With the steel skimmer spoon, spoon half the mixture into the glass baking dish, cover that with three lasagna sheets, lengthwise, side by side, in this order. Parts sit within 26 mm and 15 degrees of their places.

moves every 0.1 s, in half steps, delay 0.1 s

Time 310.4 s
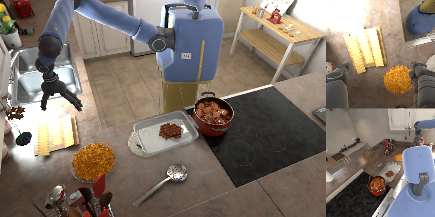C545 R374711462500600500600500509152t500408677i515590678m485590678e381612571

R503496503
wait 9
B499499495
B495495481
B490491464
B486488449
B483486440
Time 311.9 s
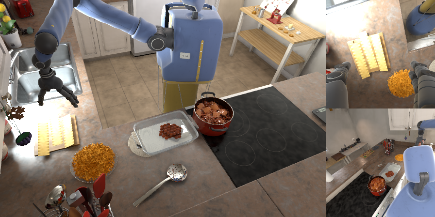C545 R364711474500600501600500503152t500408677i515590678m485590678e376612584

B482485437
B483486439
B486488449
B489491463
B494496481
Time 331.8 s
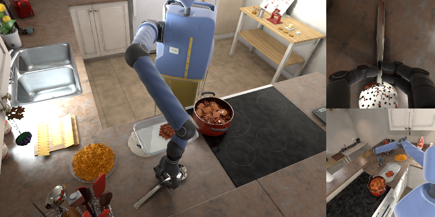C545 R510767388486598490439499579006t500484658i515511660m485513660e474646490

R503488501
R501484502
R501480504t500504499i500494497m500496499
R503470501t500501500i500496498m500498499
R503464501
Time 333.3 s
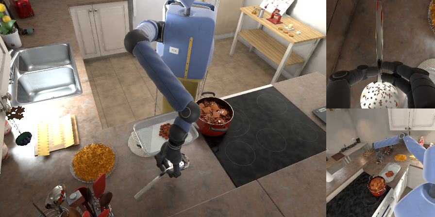C545 R511739390486598489439500579005t500484659i515511660m485512660e474631495

R543440576501512502500
R550454586503512501500e503444527
R553468594503514501500e510440530
R554478598503514501500e508456523
R554486598503514501500e509462520
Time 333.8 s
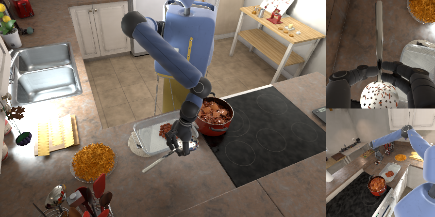C545 R523726412483598490448500585005t500484659i515511660m485512660e471614503

R554494596503514501500e516462522
R556498595503514501500e516472516
R557498599503514501500e512482511
R557498599503514501500e525468519
R557498599503514501500e530468519
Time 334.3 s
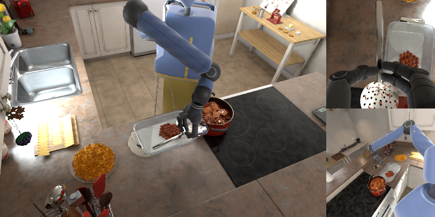C545 R537725437481598492459499591005t500484659i515511660m485512660e473604509

R557498599503514501500e523482511
R556498597502514499500e518494502
R556498595502514499500e529482511
R558498596503514501500e543470521
R559498598503514501500e543478515
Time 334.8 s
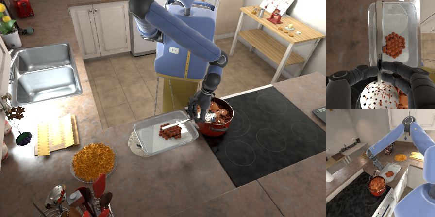C545 R551724463479598494471499596005t500484659i515511660m485512660e480596514

R558498596503514501500
R557502595501514502500
R554512590503512501500
R540536569502508499500
R524560540502506499500e522538471
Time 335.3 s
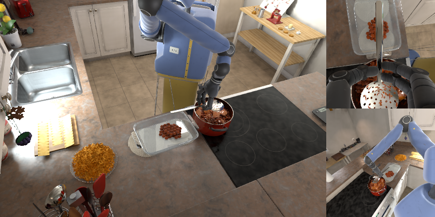C545 R565726487477597497482499598005t500484659i515511660m485512660e490593516

R512566517e518540471
R504554507
R503540503
R501530504
R501514502i500496497m500498499
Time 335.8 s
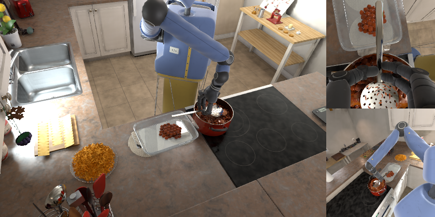C545 R567741490476597498484498599005t500484659i515511660m485512660e494601510

R501504502t500504498i500497499m500497499
hold
hold
hold
hold
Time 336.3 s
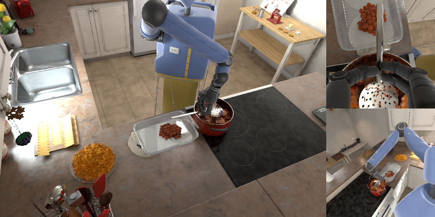C545 R567742490477597498484498599003t500484658i515507658m485512659e494603509

Rt500502499m500499499
Rt500499500m500499500
Rt500498500i500502500m500501500
Rt500497500i500503500m500503500
Rt500496500i500505500m500505500
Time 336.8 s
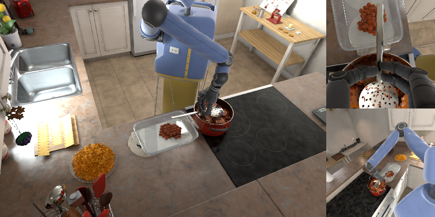C545 R567742490477597498484498599004t500483658i515508658m485512659e494603509

Rt500492500i500513501m500510500
Rt500492501i500517503m500510501
Rt500496500i500517503m500507501
Ri500507502
Ri500501501
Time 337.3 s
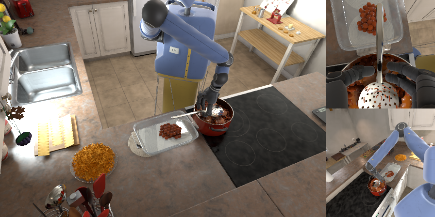C545 R567742490477597498484498599027t500474659i515525660m485523660e494603509

Ri500498500
hold
hold
Ri500499500
hold
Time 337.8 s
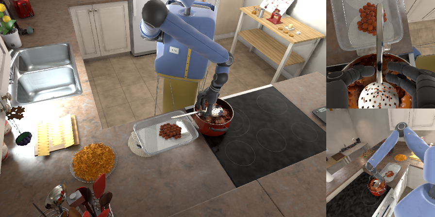C545 R567742490477597498484498599026t500475658i515524660m485523660e494603509

hold
R494470500
R485444499
R483436499
R487448500
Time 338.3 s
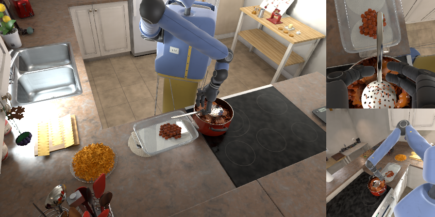C545 R565735490477597498484498599026t500475658i515524660m485523660e491599511

R493470498e492482515
hold
hold
hold
hold
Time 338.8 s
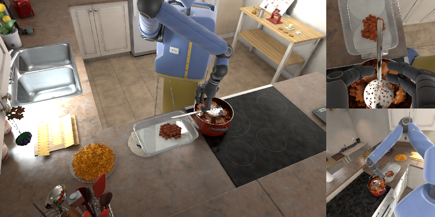C545 R563730490477597498484498599026t500475658i515524660m485523660e489595515

hold
Rt500499502i500501502m500502502
Rt500489511i500513511m500513511
Rt500468519i500536519m500536519
Rt500445517i500554516m500554516
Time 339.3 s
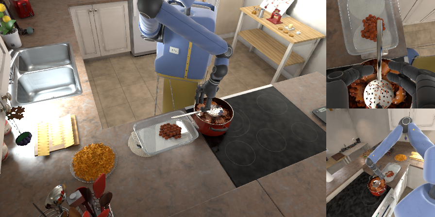C545 R563730490477597498484498599040t500468666i515531668m485531667e489595515

Rt500451508i500548507m500548507
hold
Rt500484497i500515498m500515498
hold
Ri500504499
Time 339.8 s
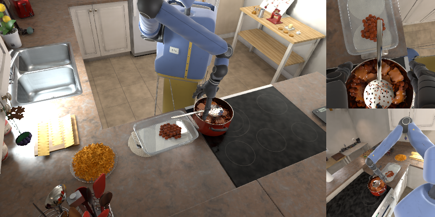C545 R563730490477597498484498599152t500411678i515588679m485588679e489595515

hold
R501498502t500503500i500497500m500497500
R489494499496492493500t500512500i500489500m500489500
R476492498493482485500i500489500m500489500
R463490496491476480500t500510499i500490499m500490499
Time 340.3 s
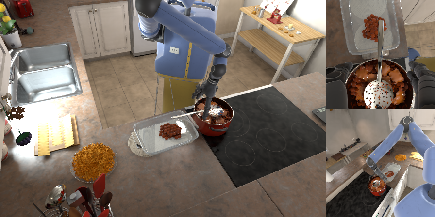C545 R561729489482598494478502598139t500418677i515580679m485580679e482594515

R458488495490472478500t500507499i500490499m500490499
R458488495490472476500t500506499i500490499m500489499
R458490495490472476500t500506500i500489500m500488500
R460490495490472476500t500507500i500488500m500488500
R462490494490472476500t500508500i500487500m500487500e365528527
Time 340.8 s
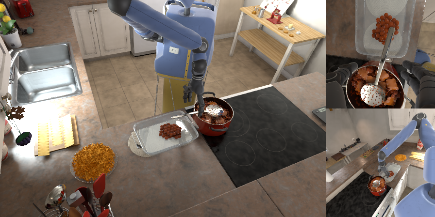C545 R551727487503599484457516589116t500427677i515566678m485565678e456595519

R461490492490472476500t500508500i500488500m500488500e365534531
R459490493490472476500t500508500i500488500m500488500
R459492493490472476500t500509500i500488500m500488500
R459492493490472476500t500509500i500488500m500488500
R459496493490472476500t500510500i500495500m500495500
